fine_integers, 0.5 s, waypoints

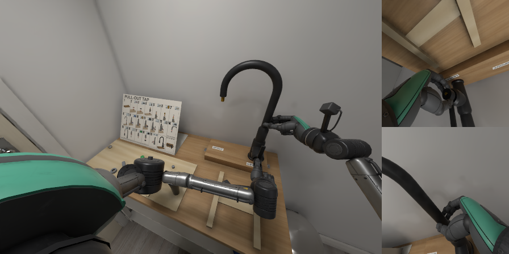R 628 23 1034, 15 90 -40, 99 -16 1, 19, tips 23 31 123, 23 66 125, 6 64 125, -10 43 56, -22 42 51. L 525 13 902, 98 18 1, -5 23 97, 21, tips 15 -28 124, 24 -64 125, 6 -63 125, -10 -43 56, -22 -42 51. Base. Head 32 31. Camera 118 47 1340, 67 46 -59, 53 -84 -5
62834,2283,103398,-16430,-14125,-10871,1875,2262,3112,12339,2320,6572,12545,593,6401,12464,-986,4308,5620,-2176,4185,5061,52499,1262,90154,9218,14163,11657,2065,1513,-2776,12398,2423,-6390,12538,570,-6293,12526,-974,-4278,5618,-2183,-4164,5093,0,0,0,5662,5471

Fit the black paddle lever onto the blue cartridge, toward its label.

62928,2398,103350,-16460,-14062,-10820,399,2570,6625,10632,2042,4738,11906,566,4749,11739,-1002,4290,5604,-2141,4186,5053,53692,1537,90436,9222,14174,11644,542,1825,-5755,11306,2123,-4689,11938,568,-5089,12027,-993,-4217,5592,-2150,-4165,5086,2,2,0,5658,5470
